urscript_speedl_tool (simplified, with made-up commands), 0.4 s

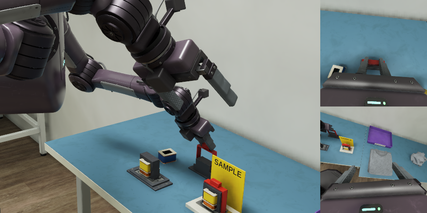R 79 267 739, 62 73 29, 69 -33 -65, 110. L 161 604 1280, 48 79 38, 62 0 -79, 31. Base. Camera 709, 1 35 93, 100 -3 0

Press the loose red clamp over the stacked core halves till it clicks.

right: speedl(in_tool([0.000, 0.000, 0.000, 0.00, 0.00, 0.00]), a=5)
right: rq_move(0)
left: speedl(in_tool([0.048, -0.001, -0.135, 0.00, 0.02, 0.01]), a=5)
left: rq_move(214)
set_base([0.000, 0.000, 0.000])
